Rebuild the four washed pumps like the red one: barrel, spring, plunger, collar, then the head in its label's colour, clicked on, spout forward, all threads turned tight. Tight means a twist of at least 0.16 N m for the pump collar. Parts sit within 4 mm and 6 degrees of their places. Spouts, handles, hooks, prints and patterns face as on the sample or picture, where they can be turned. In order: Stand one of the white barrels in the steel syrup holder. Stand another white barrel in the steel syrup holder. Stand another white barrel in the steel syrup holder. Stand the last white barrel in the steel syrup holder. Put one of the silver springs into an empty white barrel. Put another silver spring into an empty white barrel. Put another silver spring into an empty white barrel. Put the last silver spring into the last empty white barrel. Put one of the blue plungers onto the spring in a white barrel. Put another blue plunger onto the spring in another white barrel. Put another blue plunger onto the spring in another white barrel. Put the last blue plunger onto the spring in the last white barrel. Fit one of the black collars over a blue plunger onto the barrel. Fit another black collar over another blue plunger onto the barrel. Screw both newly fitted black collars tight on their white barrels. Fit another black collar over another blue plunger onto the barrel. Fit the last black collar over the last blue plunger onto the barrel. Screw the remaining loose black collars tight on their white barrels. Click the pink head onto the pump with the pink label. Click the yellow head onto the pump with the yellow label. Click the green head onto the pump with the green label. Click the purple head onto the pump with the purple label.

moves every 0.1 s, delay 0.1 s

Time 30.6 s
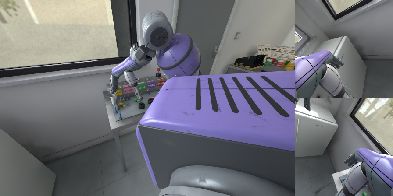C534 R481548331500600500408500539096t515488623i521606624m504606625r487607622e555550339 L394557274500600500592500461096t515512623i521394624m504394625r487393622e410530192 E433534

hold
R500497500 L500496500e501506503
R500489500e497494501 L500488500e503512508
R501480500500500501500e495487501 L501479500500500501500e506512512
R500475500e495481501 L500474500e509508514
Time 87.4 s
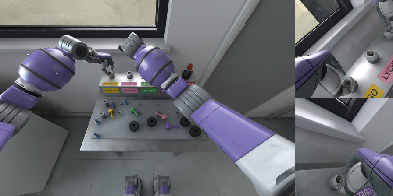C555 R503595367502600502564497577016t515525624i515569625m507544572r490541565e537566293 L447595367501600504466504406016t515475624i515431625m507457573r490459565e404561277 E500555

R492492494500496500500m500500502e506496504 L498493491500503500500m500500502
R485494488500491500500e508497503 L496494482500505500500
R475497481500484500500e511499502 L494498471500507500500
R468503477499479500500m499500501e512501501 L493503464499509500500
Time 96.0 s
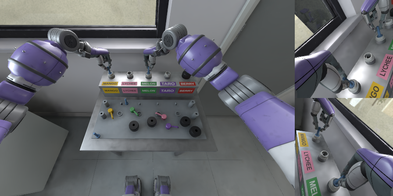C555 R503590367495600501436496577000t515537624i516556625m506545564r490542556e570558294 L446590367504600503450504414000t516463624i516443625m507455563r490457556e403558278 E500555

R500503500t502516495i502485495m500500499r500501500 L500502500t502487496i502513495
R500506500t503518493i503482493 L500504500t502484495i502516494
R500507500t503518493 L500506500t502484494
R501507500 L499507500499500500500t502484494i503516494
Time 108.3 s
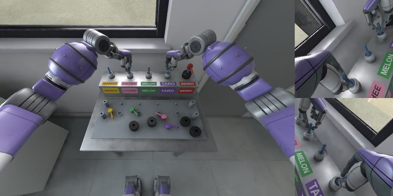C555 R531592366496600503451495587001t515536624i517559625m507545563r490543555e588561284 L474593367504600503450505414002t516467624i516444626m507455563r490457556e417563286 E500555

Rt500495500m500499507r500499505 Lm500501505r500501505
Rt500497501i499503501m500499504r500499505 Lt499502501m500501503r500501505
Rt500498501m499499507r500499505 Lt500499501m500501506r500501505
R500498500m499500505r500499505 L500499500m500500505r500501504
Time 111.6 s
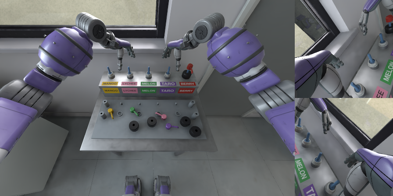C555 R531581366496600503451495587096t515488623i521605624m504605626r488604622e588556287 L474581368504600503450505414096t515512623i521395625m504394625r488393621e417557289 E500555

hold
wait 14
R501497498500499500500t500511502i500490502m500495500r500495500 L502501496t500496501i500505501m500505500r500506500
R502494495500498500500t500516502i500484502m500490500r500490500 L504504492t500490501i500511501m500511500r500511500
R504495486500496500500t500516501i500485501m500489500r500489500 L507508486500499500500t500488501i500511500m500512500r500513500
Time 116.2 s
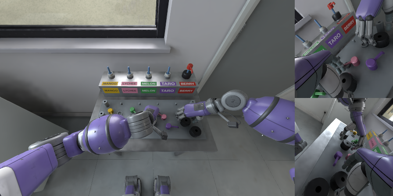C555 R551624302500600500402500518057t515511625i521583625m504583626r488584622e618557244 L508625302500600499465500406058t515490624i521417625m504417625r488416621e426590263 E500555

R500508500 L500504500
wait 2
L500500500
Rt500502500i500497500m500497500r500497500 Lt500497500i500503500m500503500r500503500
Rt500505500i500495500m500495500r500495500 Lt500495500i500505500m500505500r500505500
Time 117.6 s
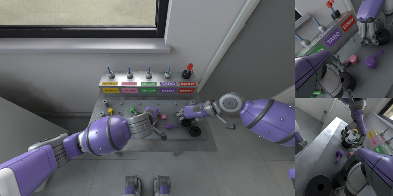C555 R551626302500600500402500518044t515516624i521574626m504575625r488570622e618558244 L508626303500600499465500406044t515484624i521425625m504424625r488429621e426590262 E500555

Ri499491498 Li500509498
R500496500t501518497i499490498m500492498r500498500 L500496500t501483497i500512498m500508498r500502500
R499492501 L499492501
R498486505t500517497 L497486506500496500500
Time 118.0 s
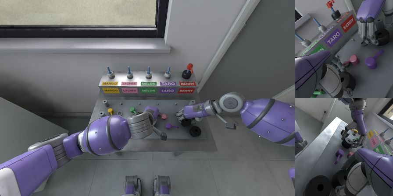C555 R551624302500600500402500518042t516517624i521574625m503575625r488568622e618557244 L507624303500600500465500406043t515483624i521425625m504424625r488431621e426590263 E500555

R496482510m501492498 L494481511500492501500t501482497i499511498
R494476518 L491475519500488500500
R492472524500501500500e494500519 L488471526500484500500e510493516
R490469529 L485468531500480500500e513492520
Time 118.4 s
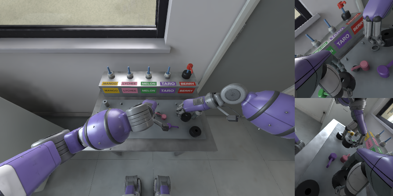C555 R549615309500600500402500519042t515517624i521574625m504575625r488568622e616557249 L504615310500600500481500402043t515483624i521425625m504424625r488431621e429588267 E500555

R489467533500501500500 L483467534500476501500e517492521
R489466535500502500500 L482467535500473501500e521491522
R489467535 L483468535500473500500
R490473529 L487473529500477500500e515485523
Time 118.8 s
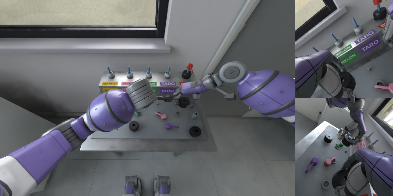C555 R545601323500600500402500521042t515517624i521574625m504575625r488568622e611558261 L497601324500600499517499401043t515483624i521426625m504424625r488431621e437584276 E500555

R492480522500501500500 L491480522500483500500e493461538
R494483518 L491484519501485501500e481446543
R494483519501501500500 L487484520500484501500e482443539
R492478526501501500500 L486479525499480500500e491440535
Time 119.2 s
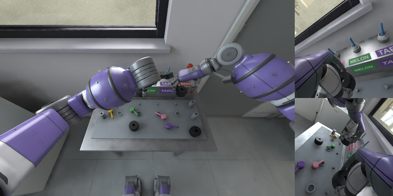C555 R542593332500600500402500522042t515517624i521574625m504575625r488568622e606557269 L493594333500600500540500408043t515483624i521426625m504424625r488431621e433566291 E500555

R490473533500502500500 L483473532500474500500e498435532
R487467538500502500500 L481468537500471500500e504436526
R487468537500502500500 L481469537500472500500e510445518
R487469537 L481469537500473500500e514452514
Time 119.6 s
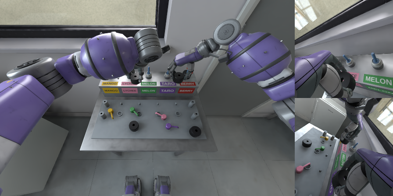C555 R537581346500600500403500524042t515517624i521574625m504575625r488568622e597553282 L485582347500600499571500430043t515483624i521426625m504424625r488431621e434542302 E500555

R488470537501501500500 L481468538500474500500e517455511
R489474533501501500500 L483472535500478500500e518460507
R491476529501502500500 L484475532501482500500e519464505
R493482523 L487482525501487500500e515473502
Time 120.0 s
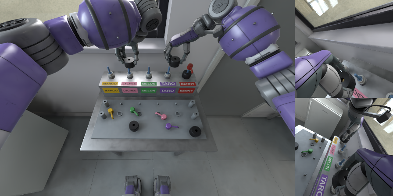C555 R533570360500600500403500526042t515517624i521574625m504575625r488568622e585545293 L478571361500600499590500456043t515483624i521426625m504424625r488431621e441525305 E500555

R494488518 L490487519500491500500e512481500
R496492512 L494491512500495500500e509487500
R497496507 L496495508e506491500
R499499503 L499499504501499501500e504496500
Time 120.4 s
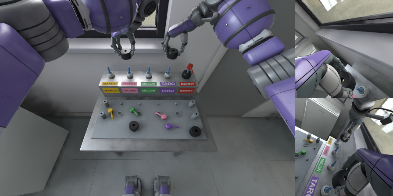C555 R531566365500600500404500526042t515517624i521574625m504575625r488568622e580541297 L475567367500600499594499465043t515483624i521426625m504424625r488431621e446519305 E500555

Lt503482497
hold
hold
R500506500 L500507499
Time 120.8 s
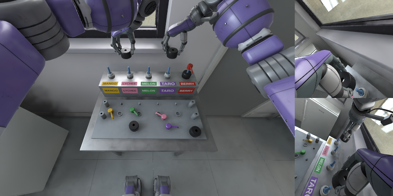C555 R531566366500600500404500526042t515517624i521574625m504575625r488568622e580540297 L475566368500600500594500465043t516483624i521425625m504425625r488431621e446518305 E500555

R501513500 L500514498500500499500
R501522500 L500522499
R500528500 L500528500t500482497
R500536499 L500536500
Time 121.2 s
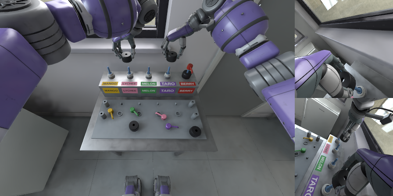C555 R531576366500600500404500526042t515517624i521574625m504575625r488568622e580545296 L475576367501600500594500465043t516483624i521425625m504425625r488431621e445523305 E500555

R500539500t499517497i500490498 L501540500
R500534500 L500533500e501515499
R500525500 L500525500e501510499
R500518500 L499517500501500500500
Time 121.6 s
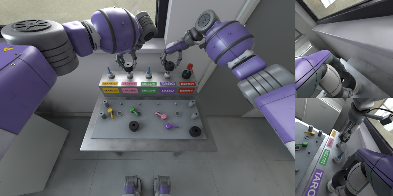C555 R531588365500600500404500526042t514517624i521573625m504575625r488568622e579551294 L475588367501600500594499465043t515483624i521426625m504425625r488431621e446530305 E500555

R500511500 L500511499
R500506500 L500505499
L500502500
hold
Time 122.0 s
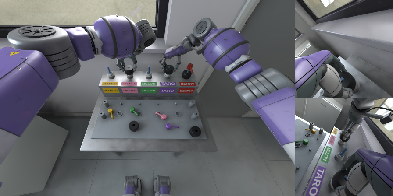C555 R531591366500600500404500526042t514517624i521573625m504575625r488568622e579552294 L475591367500600501594500465043t515483624i521426625m504425625r488431621e446531305 E500555

hold
R499504500 L500505500
R499510499 L499511501
R500514499 L499514501
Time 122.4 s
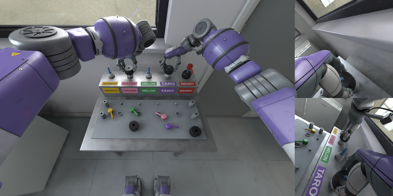C555 R531593365500600500404500526042t514517624i521573625m504575625r488568622e579553294 L475593367501600501594500465043t515483624i521426625m504425625r488431621e446533305 E500555

R500514500t501517497 L499513500
R500511500 L500511500
R500508500500501500500 L500508500500501500500
R500503501500507500500 L501504500500508500500
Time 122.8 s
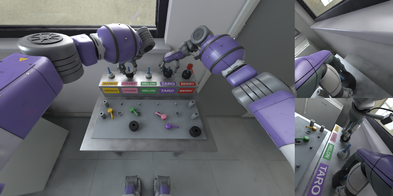C555 R530598365500600500404500527042t514517624i521573625m504575625r488568622e578555293 L475598367501600501594500465043t516483624i521426625m504425625r488431621e447535305 E500555

R501501502500514500500e510502494 L501502501500515500500
R501501502500521499500 L501502500500524500500
R502501501500528499500 L502502499500531500500e469492496
R501501500500535500500 L502502498499539500500
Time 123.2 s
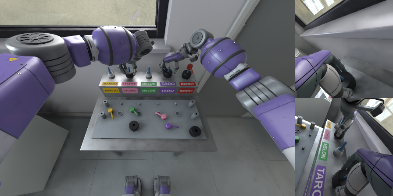C555 R530598366501600500415500552042t515517624i522574625m504575625r488568622e583557290 L475598368500600501579500438042t515483624i521425625m504425625r488431621e438534304 E500555

R501502499500540500500 L502502498499544500500
R500501500500542500500 L501502498500547499500e457494487
R500501500499543500500 L500502498500548499500
R500502501499543500500 L500502498500548500500
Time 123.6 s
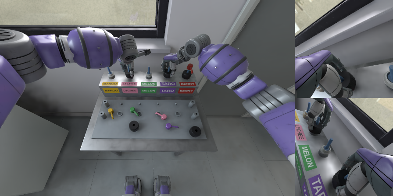C555 R530598366500600500457500590042t514518624i522574625m504576625r488568622e586560286 L476598367501600500527500404042t515483624i521425625m504425625r488431621e422531300 E500555

R500502502500542500500t502516497m500490497 L500502499500548500500e472496487
R501501501500540500500r500498499 L500502498499545499500
R502501501500535499500 L501502498499539499500
R502501500500527499500 L501502499500530500500
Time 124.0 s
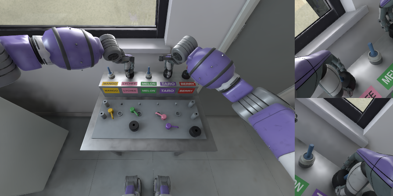C555 R530598367500600500510500599042t516517624i521574625m504575625r488567621e579564288 L476598367500600498466499406042t515483624i521426625m504425625r488431621e414529295 E500555

R501501500500518499500 L501501499501520500500
R501501499500509500500 L501501499500510499500
hold
L501501500500501500500
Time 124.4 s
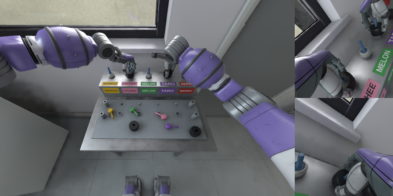C555 R530598367500600500527500596042t516518624i521574625m504575625r488567621e576565289 L476598366501600499450500414042t515483624i521426625m503425625r488431621e412530295 E500555

hold
Rt500513498i499492499m500494499 Lt500486498i499508499m501504500
Rt500504500i500497500m500498500 Lt500495500i500503500m500501500
Rt500499500i500501500m500501500r500501500 Lt500501500i500499500m500499500
Rt500499500r500502500 L501502499t500501500i500499500m500499500r500498500
Rt500498500i500501500m500501500r500503500 Lt500501500i500498500m500498500r500497500
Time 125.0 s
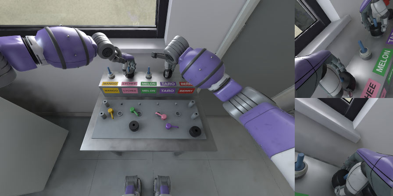C555 R530598367500600500527500596045t516516625i522576625m504577625r488567621e576565289 L476598367500600499449500414046t515485625i521425626m503424625r488431621e412530295 E500555

Rt500498500i500502500m500502500r500503500 Lt500502500i500498500m500497500r500497500
Rt500494500i500506500m500506500r500507500 L500500500t500505500i500494500m500494500r500493500
R500500500t499490500i499512500m500511500r500516501 Lt500509500i500489500m500490500r500484500
Rt499489500i499512500m500511500r500518501 Lt500510500i500488500m500489500r500483500
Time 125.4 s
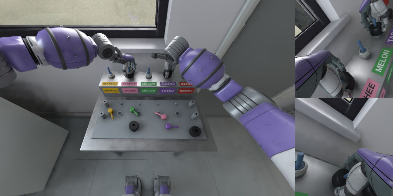C555 R530599366500600500526500596054t516512625i522580625m504581625r488574621e576565289 L476599366500600499449499414054t515488625i521420626m503419625r488424621e412530295 E500555

Rt499493500r500514500
hold
Lm501499500
R499500499 L500500498
